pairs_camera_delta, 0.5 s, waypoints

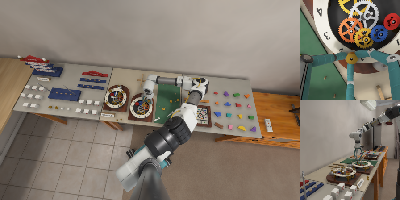R -8 11 1232, 1 37 93, -47 -82 33, 19, tips 0 -14 199, 17 9 199, -12 8 199. Base. Head -39 67. Camera 1228, 0 -39 -92

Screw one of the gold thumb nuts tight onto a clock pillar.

position x=-3 y=+2 z=+0 rotation rx=-0.1 ry=+25.9 rz=+61.9 grip=-15 thumb thumb_x=+1 thumb_y=+9 thumb_z=-4 index index_x=-21 index_y=-10 index_z=-8 middle middle_x=+16 middle_y=-5 middle_z=-6 | base forward=+0 left=+0 turn_left=+0.0 | head pan=+0.5 tilt=-0.2
